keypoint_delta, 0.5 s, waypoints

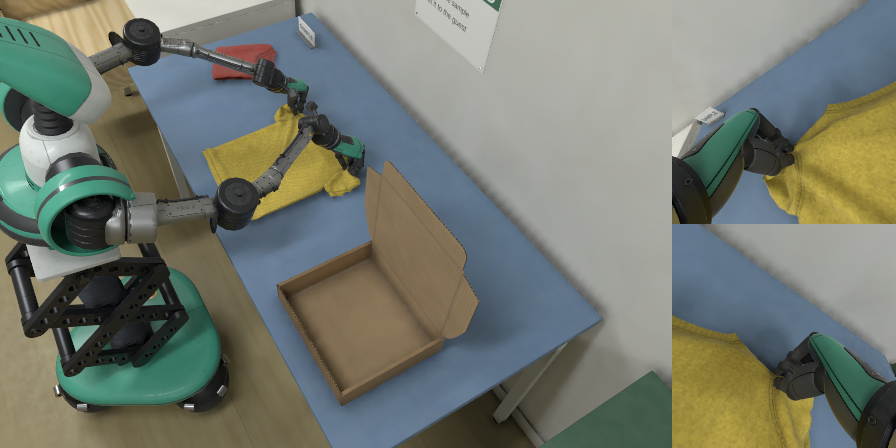R 52 1172 1104, 1 100 0, 96 -1 27, 0, tips 15 35 125, 21 49 125, 4 48 126, -13 47 122, -28 49 109. L -104 1168 1338, 2 100 2, -70 3 -71, 0, tips 14 -34 125, 20 -49 125, 5 -49 126, -13 -47 122, -28 -49 110. Base. Camera 1194, 1 80 60, 100 -1 0

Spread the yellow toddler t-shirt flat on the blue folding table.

R500501500500499501500499501t501506497i500503499m499505499r499509500l499510501 L501502500499501499499501500t502492497i500496500m499496498r500491500l498491501 B500500500
